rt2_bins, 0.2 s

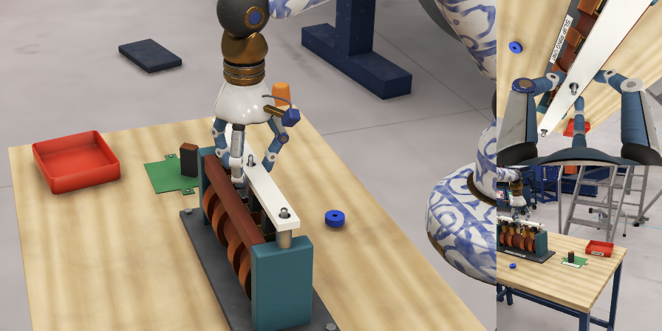R 583 46 200, 0 -1 -100, 100 0 0, 50, tips 0 -33 147, 29 17 147, -29 16 147. Camera 897 1100 832, -25 -83 -50, -95 30 -1

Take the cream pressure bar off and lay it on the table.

0 128 128 128 128 128 128 179 128 128 127 127 127 126 129 127 126
